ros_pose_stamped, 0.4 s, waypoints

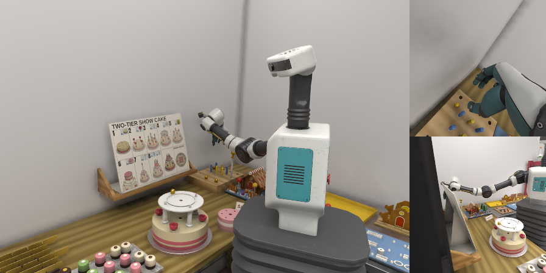R 518 -723 221, 18 -12 -98, -8 -99 11, 38, tips 15 21 125, 24 73 126, 6 73 125, -10 40 66, -22 39 60. Base. Camera -48 919 691, 35 -90 -25, -93 -37 4
pose: {position: {x: 0.5176, y: -0.7234, z: 0.2211}, orientation: {x: 0.993, y: -0.034, z: 0.092, w: 0.058}}
gripper: {position: 0.0376}
thumb: {thumb_x: 0.0149, thumb_y: 0.0206, thumb_z: 0.1247}
index: {index_x: 0.0239, index_y: 0.0730, index_z: 0.1257}
middle: {middle_x: 0.0064, middle_y: 0.0733, middle_z: 0.1253}
ring: {ring_x: -0.0098, ring_y: 0.0402, ring_z: 0.0657}
little: {little_x: -0.0216, little_y: 0.0388, little_z: 0.0596}
base: {forward: 0.0000, left: 0.0000, turn_left: 0.000}

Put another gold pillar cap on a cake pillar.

pose: {position: {x: 0.5248, y: -0.7382, z: 0.0960}, orientation: {x: 0.993, y: -0.032, z: 0.094, w: 0.058}}
thumb: {thumb_x: 0.0150, thumb_y: 0.0205, thumb_z: 0.1247}
ring: {ring_x: -0.0098, ring_y: 0.0404, ring_z: 0.0657}
little: {little_x: -0.0216, little_y: 0.0393, little_z: 0.0595}
base: {forward: 0.0000, left: -0.0001, turn_left: 0.000}
